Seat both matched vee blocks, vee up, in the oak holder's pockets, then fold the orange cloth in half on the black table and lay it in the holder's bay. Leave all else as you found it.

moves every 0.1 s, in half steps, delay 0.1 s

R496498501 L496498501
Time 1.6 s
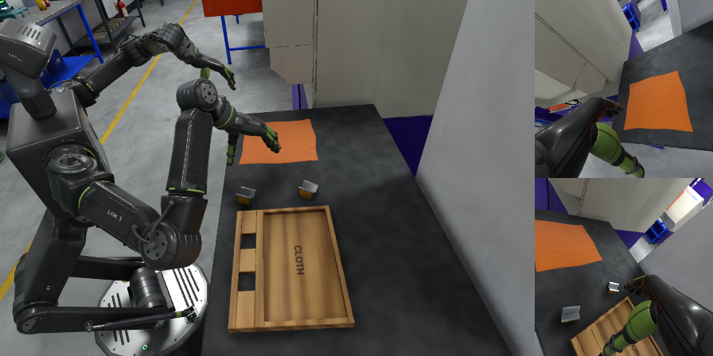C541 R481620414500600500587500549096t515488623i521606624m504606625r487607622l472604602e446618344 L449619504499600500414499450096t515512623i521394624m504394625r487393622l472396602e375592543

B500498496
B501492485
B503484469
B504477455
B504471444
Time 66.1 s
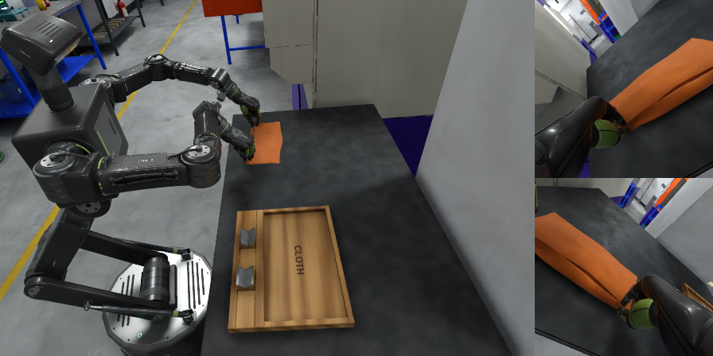C541 R468673480500600500600500496000t516546623i515562624m507545563r490541557l478542552e450620404 L470674539500600500400500504000t515450623i515434625m507456565r490459557l479460552e377620572

R497462497t500508497r500501499 L499460498r500499499l500499499
R497458497r500502499 L499456496r500498499
R499456498i501492498 L497456497
R497460499 L497460499
R497466499 L499464498t500492497
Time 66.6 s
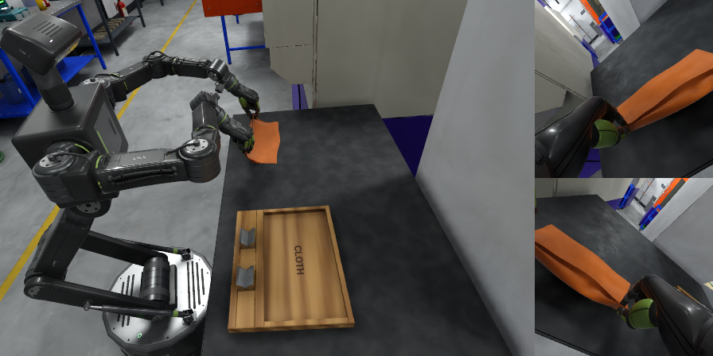C541 R468664480500600500600500496000t516546623i515562625m507545562r490543556l478542551e451615404 L470665539500600500400500504000t516451624i515435625m507455563r490457556l478458551e377617572

R497474499 L499474498
R499484498 L499486496
Li501510497
hold
hold
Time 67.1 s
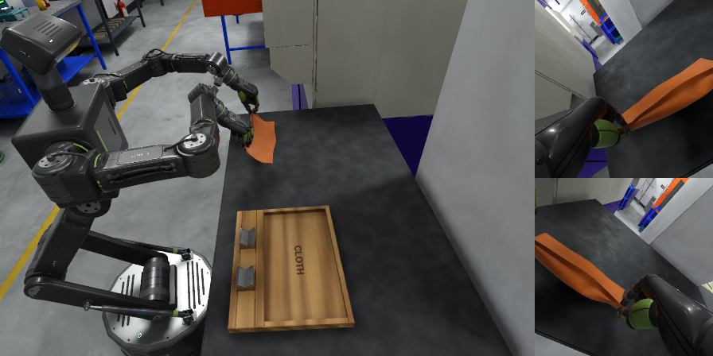C541 R468659480500600500600500496000t516546623i515562625m507545562r490543556l478542551e451612404 L470660539500600500400500504000t516451624i515435625m507455563r490457556l478458551e377616572

Li502510497
R499494496 L499492496
R501480489 L501478491
R505462482 L503460482
R509442474e501456477 L507442475e521472494
R511428467e499442471 L509428468
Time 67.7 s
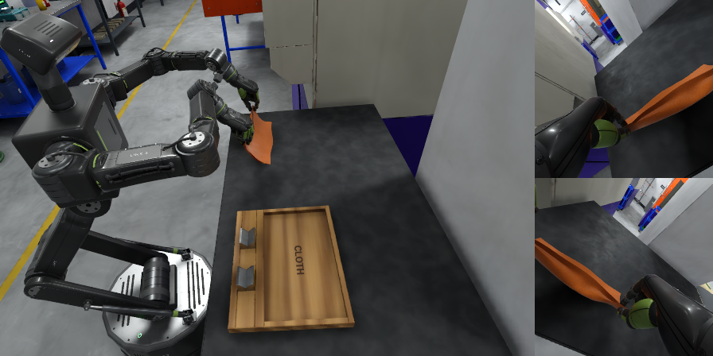C541 R469654478500600500600500496000t516546623i515562625m507545562r490543556l478542551e451610403 L471654536500600500400500504000t516451624i516436625m507455563r490457556l478458551e379614572

R515424460499500498500e498450467 L513424460
R516430451499500496500 L516430451501500496500
R520440442498500486500 L520438442500500485500
R522450435499500475500 L521448433499500475500
R521460433500500473500 L521460431498500473500
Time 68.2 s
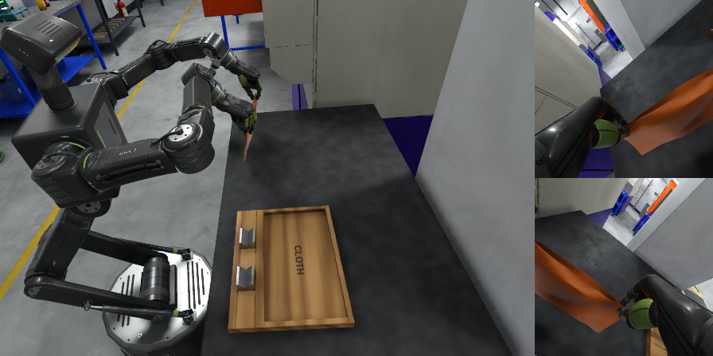C541 R474636465507600499600493496000t516546623i515562625m507545562r490543556l478542551e450597392 L476637524507600500400507504000t516451624i516436625m507455563r490457556l478458551e386607568

R520468435499500477500 L520468435499500475500
R518476449499500482500 L518476449500500481500
R512484465500500487500 L512484465500500487500
R505490482500500494500 L505492482
L498496494499500496500
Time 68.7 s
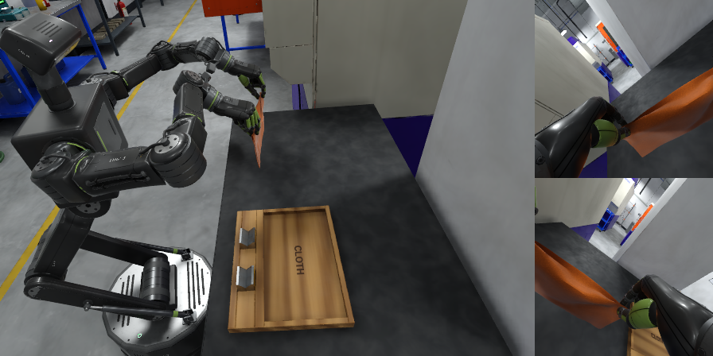C541 R479629452524597499597476496000t516546623i515562625m507545562r490543556l478542551e448594378 L482630511524597499403524504000t516451624i516436625m507455563r490457556l478458551e392606564

hold
hold
hold
hold
hold
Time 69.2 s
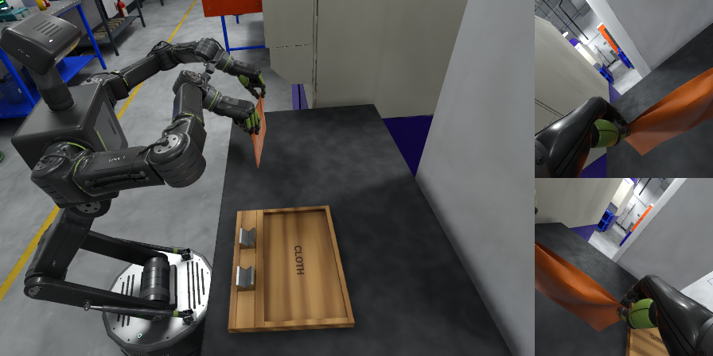C541 R479629452524597499597476496000t516546623i515562625m507545562r490543556l478542551e448594377 L482630511525597499403525504000t516451624i516436625m507455563r490457556l478458551e392607564

hold
hold
B501494494
B504481482
B508466467
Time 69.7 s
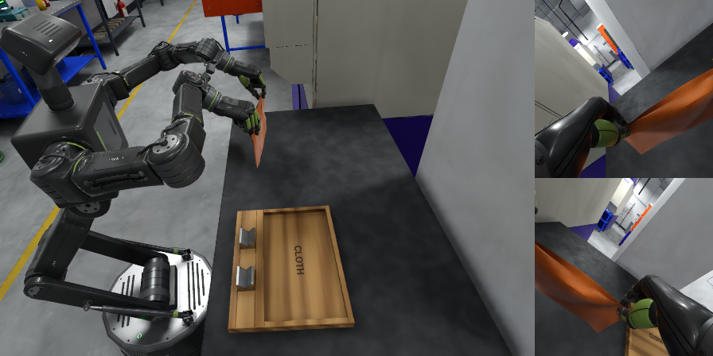C541 R480629450525597498597475495000t516546623i515562625m507545562r490543556l478542551e448594376 L483630509525597498403525505000t516451624i516436625m507455563r490457556l478458551e393607563

B510455455
B510450451
B509453455
R490494509499500498500 L490496509500500500500 B508464465
L490496516 B504480479
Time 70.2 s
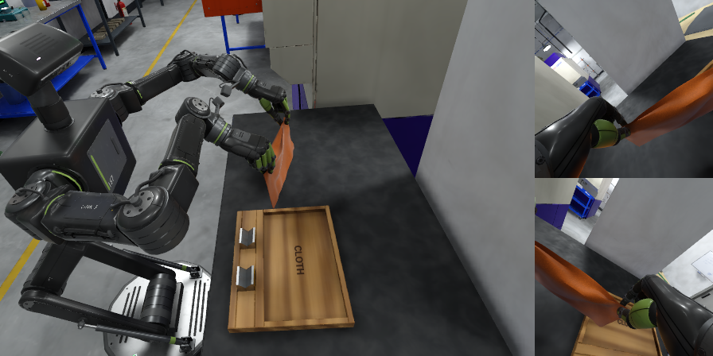C541 R489630404524597496595476479000t516546623i515562625m507545562r490543556l478542551e445594340 L502630461524597495405524521000t516451624i516436625m507455563r490457556l478458551e420607534

hold
hold
hold
hold
hold
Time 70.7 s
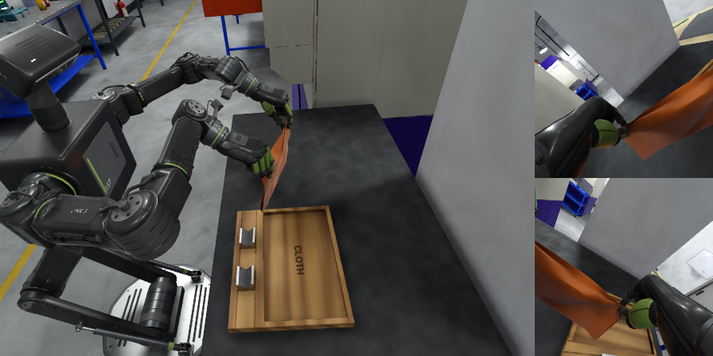C541 R488629402524597494594475478000t516546623i515562625m507545562r490543556l478542551e444594334 L502630459524597494406525522000t516451624i516436625m507455563r490457556l478458551e425607528

hold
hold
hold
hold
hold
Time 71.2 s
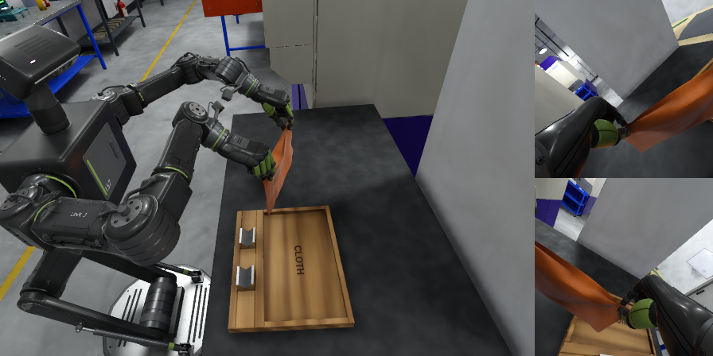C541 R489629400524597494594475477000t516546623i515562625m507545562r490543556l478542551e444594333 L503630457524597494406525523000t516451624i516436625m507455563r490457556l478458551e425607527

hold
hold
hold
hold
hold
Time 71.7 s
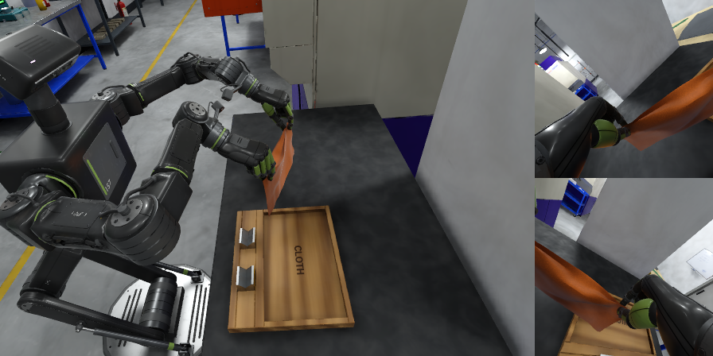C541 R489629400524597494594475477000t516546623i515562625m507545562r490543556l478542551e444594333 L503630457524597494406525523000t516452624i516436625m507455563r490457556l478458551e425607527

hold
hold
hold
hold
hold
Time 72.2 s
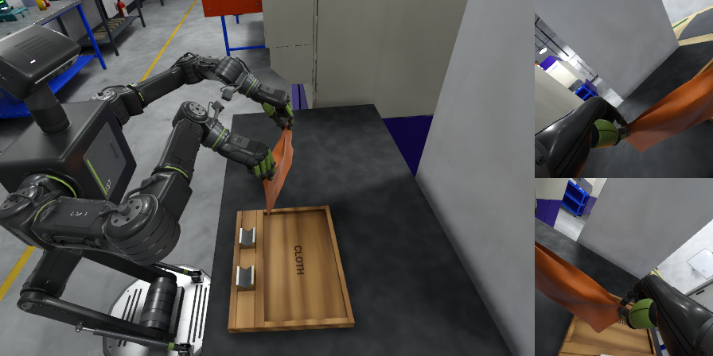C541 R489629401524597494594475477000t516546623i515562625m507545562r490543556l478542551e444594333 L503630457524597494406525523000t516452624i516436625m507455563r490457556l478458551e425607527

hold
hold
hold
hold
hold
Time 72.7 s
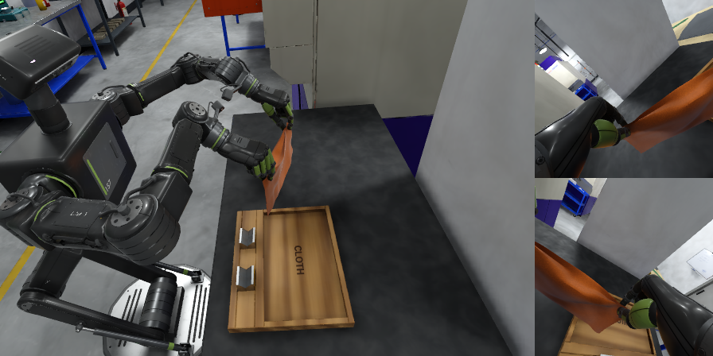C541 R489629400524597494594475477000t516546623i515562625m507545562r490543556l478542551e444594333 L503630457524597494406525523000t516452624i516436625m507455563r490457556l478458551e425607527

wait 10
R512500477500498500500 L506500479500498500500
R528504456499494498500 L516502457499494498500
R544506432501492497500 L528506435499492498500
R554508416501490497500 L536508420501490497500
R560508410499490498500 L538508413501490497500
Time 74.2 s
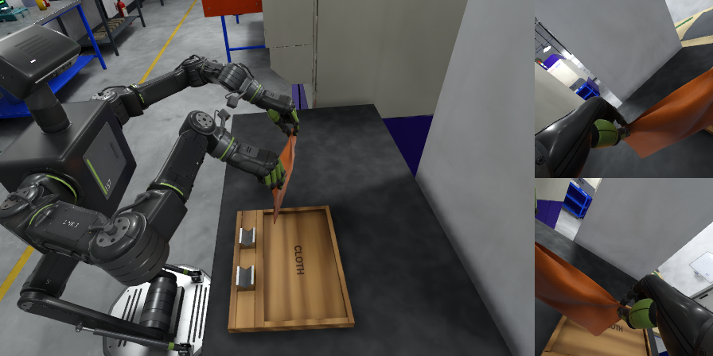C541 R496630390525597495595474482000t516546623i515562625m507545562r490543556l478542551e441596325 L508631448525597495405525518000t516452624i516436625m507455563r490457556l478458551e431607521

R560508410499490498500 L536506414499490498500e549492416
R559506413501490496500 L537508415499488498500
R559508413501488496500 L537508415501488496500
R560508415501488496500 L537508415501490496500
R561506414499490498500 L537508415499490496500
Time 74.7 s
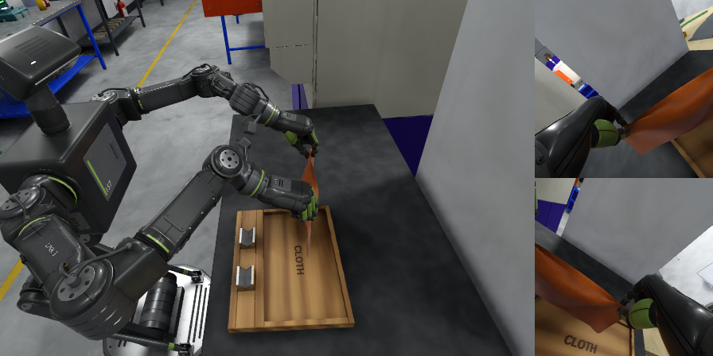C541 R513633366527596498596473492000t516546623i515562625m507545562r490543556l478542551e431602309 L518634424527596498404527509000t516452624i516436625m507455563r490457556l478458551e444606497

R561506414499490498500 L537508415499488496500
R558508417501490496500 L535510418499488496500e513498391
R542518426501490496500 L524520428499490496500e506502404
R520530442499492496500 L506530444499494496500
R491542469499496498500 L482544468499496498500
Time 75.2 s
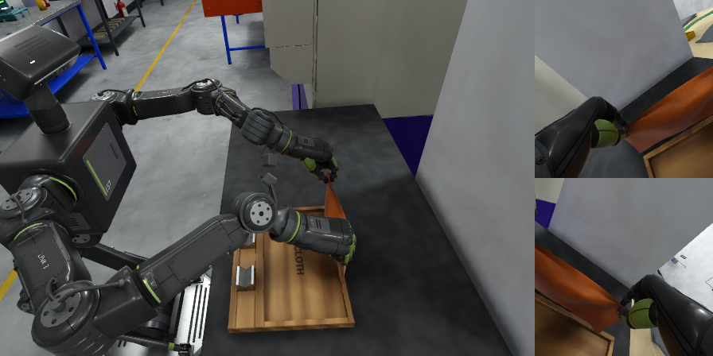C541 R527638344529596500596471501000t516546623i515562625m507545562r490543556l478542551e426606303 L527639403529596500404529500000t516452624i516436625m507455563r490457556l478458551e448606470

R464548492 L462550491
R449550503501500502500 L451552503499500503500
R447550504500500506500 L447548506500500506500
R444546503499500511500 L444546501500500513500
R443544499500500515500 L441544499500500515500e499518511
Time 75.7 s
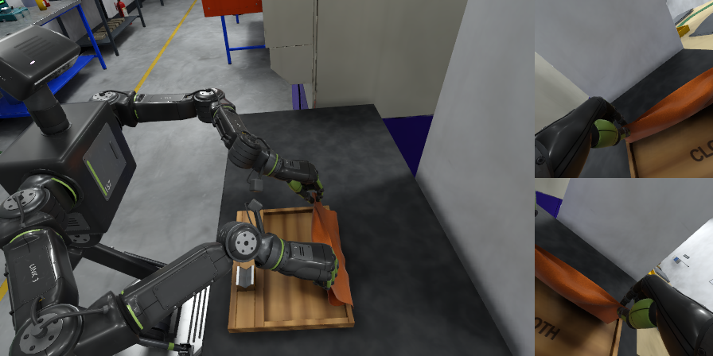C541 R517651341527596500596473502000t516546623i515562625m507545562r490543556l478542551e419611297 L516652400527596501404527498000t516452624i516436625m507455563r490457556l478458551e449613470

R441542499500500515500 L441542499500500515500e498514513
R442542501500500515500 L442542501500500515500e499518509
R442542501498500515500 L442544503500500515500e499520509
R446540500498500515500 L446540502500500515500
R459534502500500515500 L460536500498500515500
